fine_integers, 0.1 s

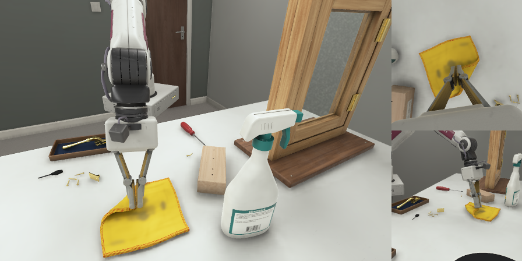R 400 -624 899, 12 -29 -95, -84 -54 5, 2. Camera 626 -905 1265, -28 83 -49, 94 33 3
40005,-62435,89922,25660,-13930,3696,174

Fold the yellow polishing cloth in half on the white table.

35718,-62081,91122,25665,-13936,3687,0
